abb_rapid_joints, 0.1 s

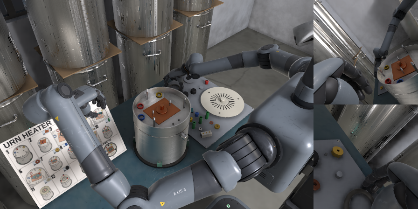R joints 58 47 -79 70 64 -30 23, 710 -206 21, 0 -1 -100, 92 40 -1, 77, tips 16 0 124, 28 94 125, 6 94 124, -13 40 67. L joints 26 62 17 92 115 -99 -47, 523 366 373, 10 -33 -94, -26 90 -35, 20, tips 17 -29 123, 25 -65 125, 6 -65 124, -14 -66 121. Torso joints 623. Base. Camera -51 624 991, 52 -48 -70, -67 -74 0
T_ROB_R: MoveAbsJ [57.6,46.6,-78.5,69.7,64.3,-29.9,22.9], vmax, fine, tool0;
T_ROB_R: g_MoveTo 77.3;
T_ROB_R: Set_thumb [16.3,-0.1,124.1];
T_ROB_R: Set_index [27.8,93.5,125.0];
T_ROB_R: Set_middle [5.6,93.9,124.3];
T_ROB_R: Set_ring [-13.1,40.5,66.5];
T_ROB_L: MoveAbsJ [25.9,62.5,17.0,92.3,115.0,-99.3,-47.0], vmax, fine, tool0;
T_ROB_L: g_MoveTo 19.7;
T_ROB_L: Set_thumb [16.8,-28.5,123.3];
T_ROB_L: Set_index [25.1,-64.9,124.9];
T_ROB_L: Set_middle [5.6,-64.5,124.4];
T_ROB_L: Set_ring [-14.2,-65.5,121.1];
Set_torso [622.7];
Set_base [0.0,0.0,0.0];

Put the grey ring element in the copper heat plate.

T_ROB_R: MoveAbsJ [57.5,46.6,-78.5,69.7,63.9,-29.8,23.3], vmax, fine, tool0;
T_ROB_R: g_MoveTo 77.1;
T_ROB_R: Set_thumb [16.3,-1.1,124.1];
T_ROB_R: Set_index [28.2,93.7,125.0];
T_ROB_R: Set_middle [5.6,91.9,125.3];
T_ROB_R: Set_ring [-13.2,40.5,66.6];
T_ROB_L: g_MoveTo 20.1;
T_ROB_L: Set_thumb [16.6,-27.7,123.8];
T_ROB_L: Set_index [24.7,-64.8,125.1];
T_ROB_L: Set_middle [5.6,-64.7,124.5];
T_ROB_L: Set_ring [-14.6,-65.4,121.2];
